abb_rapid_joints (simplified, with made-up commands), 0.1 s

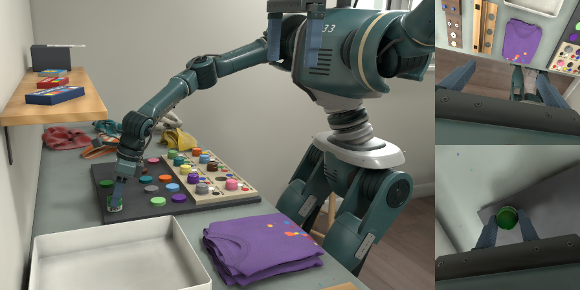R joints 74 2 -103 40 -107 59 -121, 637 -67 768, 30 -7 -95, -21 -98 0, 37. L joints -14 128 34 109 130 -91 36, 367 303 1161, 0 0 -100, 0 -100 0, 110. Torso joints 385. Base. Camera 739 903 1213, -35 -89 -30, -93 36 2
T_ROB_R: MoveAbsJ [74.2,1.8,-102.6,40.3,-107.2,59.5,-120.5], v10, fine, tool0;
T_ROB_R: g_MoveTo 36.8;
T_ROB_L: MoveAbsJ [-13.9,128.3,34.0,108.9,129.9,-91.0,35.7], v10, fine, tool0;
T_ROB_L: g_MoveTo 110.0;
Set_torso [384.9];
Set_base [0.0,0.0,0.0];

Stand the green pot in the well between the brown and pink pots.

T_ROB_R: MoveAbsJ [74.6,2.8,-102.9,42.5,-107.5,59.8,-119.4], v100, fine, tool0;
T_ROB_R: g_MoveTo 30.8;
Set_base [-0.1,-0.2,0.0];
